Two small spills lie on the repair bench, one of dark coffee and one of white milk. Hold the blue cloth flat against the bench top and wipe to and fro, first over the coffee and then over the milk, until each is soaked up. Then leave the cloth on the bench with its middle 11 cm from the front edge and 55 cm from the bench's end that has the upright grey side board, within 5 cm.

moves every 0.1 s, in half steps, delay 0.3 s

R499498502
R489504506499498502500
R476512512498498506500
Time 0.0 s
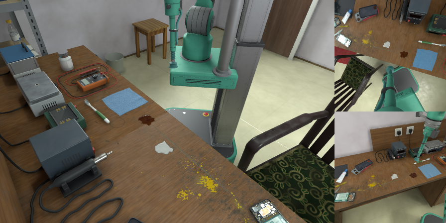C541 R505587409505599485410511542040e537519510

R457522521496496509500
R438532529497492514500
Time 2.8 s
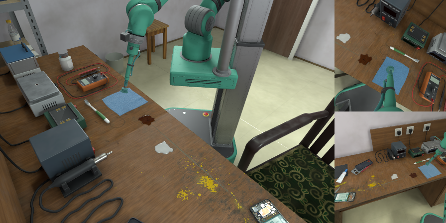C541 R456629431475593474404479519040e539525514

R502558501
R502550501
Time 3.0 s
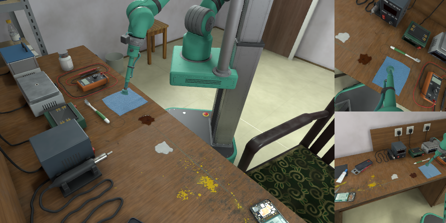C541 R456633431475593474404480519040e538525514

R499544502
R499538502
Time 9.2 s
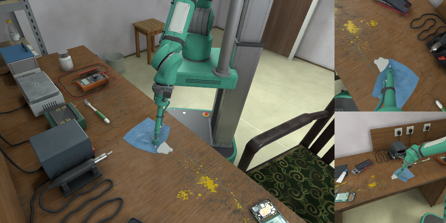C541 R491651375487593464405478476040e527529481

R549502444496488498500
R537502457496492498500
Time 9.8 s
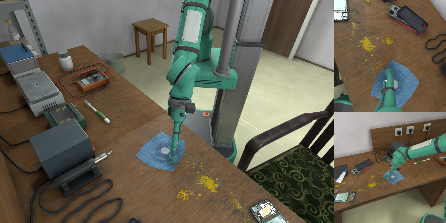C541 R505651356491592461409477466040e529533469

R444504572501512498500
R449506566503512499500
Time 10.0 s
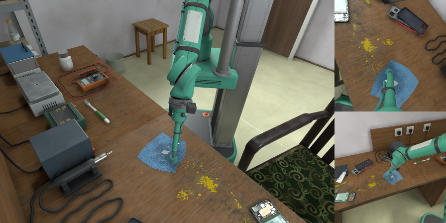C541 R504650357491592461409477466040e530533469

R466506546503508499500
R493506512502502501500
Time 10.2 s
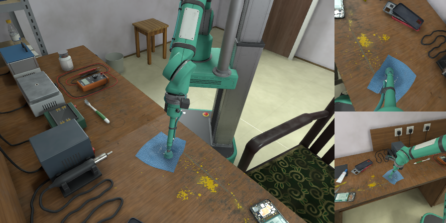C541 R499650363490591461408477470040e529532472

R518506482500496500500
R541504452500490500500
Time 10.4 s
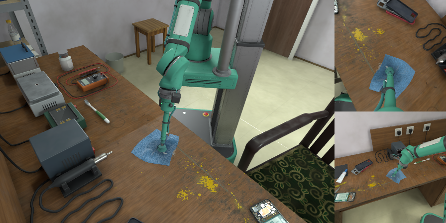C541 R495650368489592462407477473040e528530476

R554502438497486501500
R552502442497488501500
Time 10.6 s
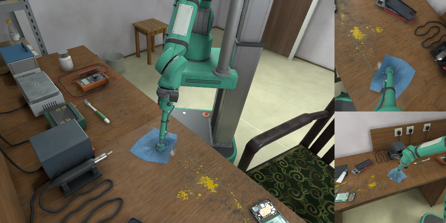C541 R495650369488592462406477473040e528530477

R536502461498492499500
R507502494498498499500
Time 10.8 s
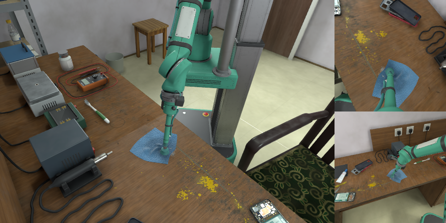C541 R499650363490592462408477469040e528531474

R480502527498504499500
R457502556500510500500
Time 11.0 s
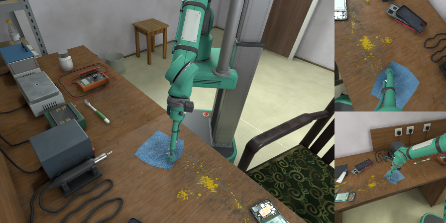C541 R504650357491592461409477466040e529532470

R445504570503514499500
R451506566503512499500
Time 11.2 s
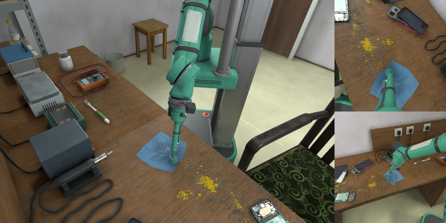C541 R504650357491591460409477466040e529533469

R465506548502508501500
R492506514502502501500
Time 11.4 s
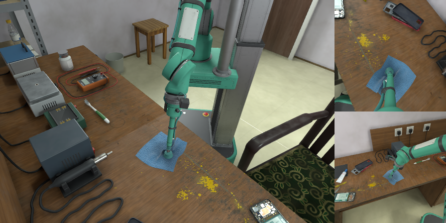C541 R499650363490591461408477470040e529531472

R518506482500496500500
R543504453500490500500
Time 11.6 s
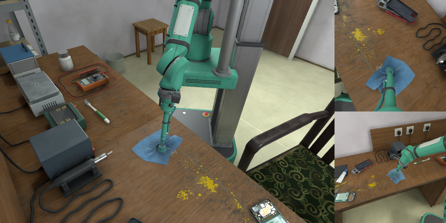C541 R495650369489592462406477473040e528530476

R555502436498486499500
R550502441497488501500
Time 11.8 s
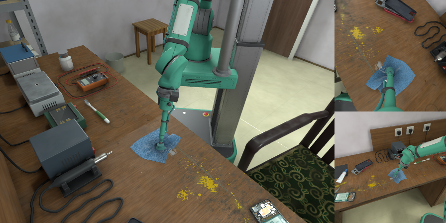C541 R494650370488592462406477474040e528529477

R536502461497492501500
R509502495498498499500
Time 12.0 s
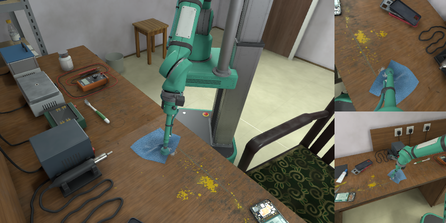C541 R500650363490592462408477469040e528530474

R480502527498504499500
R457502556501510498500
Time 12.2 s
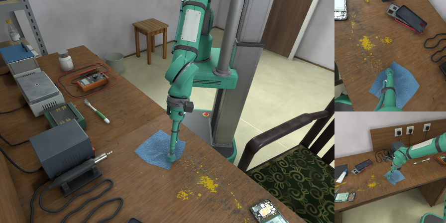C541 R503650358491592461409477466040e529532469

R445504570503512499500
R450506564503512499500
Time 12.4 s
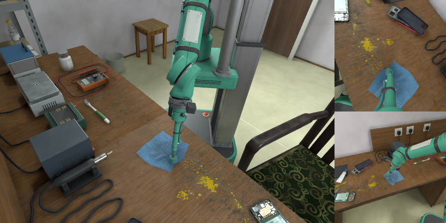C541 R504650357491591460409476466040e529532468

R465506548502510501500
R488506519502504501500
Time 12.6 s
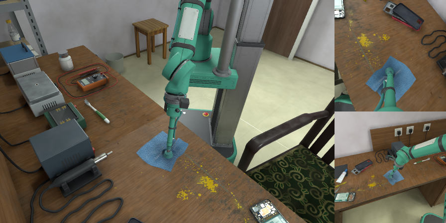C541 R499650363490592461408477470040e529531472

R510506491500496500500
R535504467500492500500
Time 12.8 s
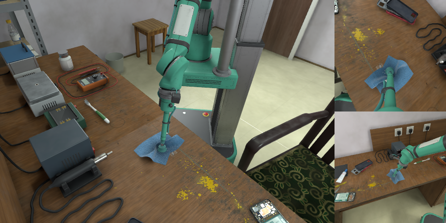C541 R495650369489592462406477473040e528529476

R556502454500488500500
R569502448497486501500
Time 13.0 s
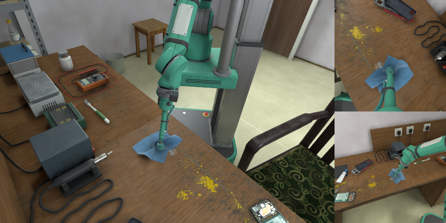C541 R494650369488592462406477474040e527529477

R578502448497484501500
R579502444498484499500
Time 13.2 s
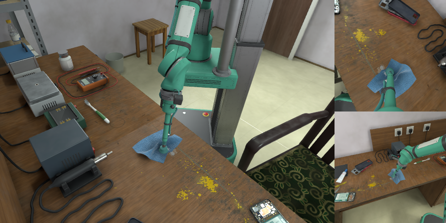C541 R497650367489592462407477471040e528529474

R576502441496484498500
R572502437496486498500
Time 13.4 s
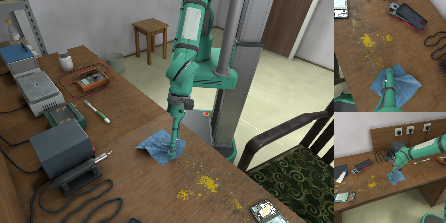C541 R506650359491592461409476465040e529531471

R568502435496488498500
R563502437496488500500
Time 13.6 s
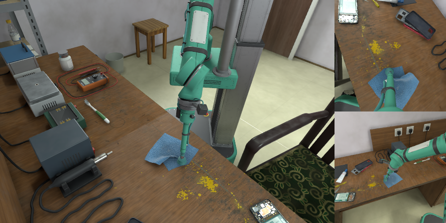C541 R514650353494592460411476460040e532532467

R556500443496490500500
R542500455496494498500
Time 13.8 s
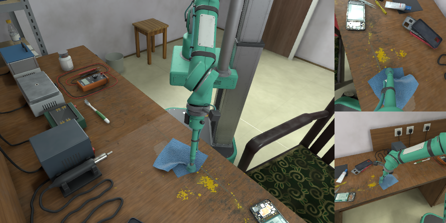C541 R522650346496591459413476456040e533534463

R527502470496496498500
R512502486
